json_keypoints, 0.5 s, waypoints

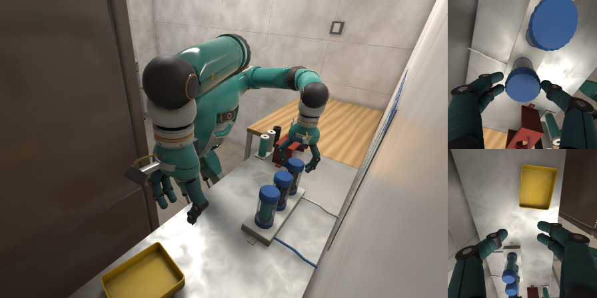R 445 -572 246, 0 -1 -100, -100 3 0, 49, tips 0 -33 146, 12 32 146, -12 33 146. L 530 -135 151, 0 0 -100, -95 -32 0, 61, tips 0 40 146, 12 -38 147, -12 -38 147. Base. Camera 678 -773 565, -48 70 -52, 80 59 5
{"right": {"points": [445.0, -571.1, 366.4, 479.6, -573.0, 246.5, 410.8, -570.6, 246.3], "thumb": [0.0, -33.4, 145.7], "index": [11.5, 32.5, 146.5], "middle": [-11.5, 32.5, 146.5]}, "left": {"points": [529.9, -135.5, 270.6, 492.0, -148.0, 150.4, 568.5, -122.1, 150.7], "thumb": [0.0, 39.6, 145.6], "index": [11.5, -38.4, 146.6], "middle": [-11.5, -38.2, 146.6]}, "base": [0.0, 0.0, 0.000]}

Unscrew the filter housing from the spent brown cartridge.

{"right": {"points": [444.8, -571.1, 366.6, 479.7, -572.9, 246.7, 410.5, -570.5, 246.5], "thumb": [0.0, -33.7, 145.7], "index": [11.5, 32.0, 146.7], "middle": [-11.5, 32.1, 146.7]}, "left": {"points": [529.4, -135.3, 270.9, 497.7, -121.2, 150.8, 562.0, -149.7, 151.0], "thumb": [0.0, 37.5, 144.7], "index": [11.5, -31.1, 146.7], "middle": [-11.5, -30.8, 146.7]}, "base": [-0.2, 0.1, 0.000]}
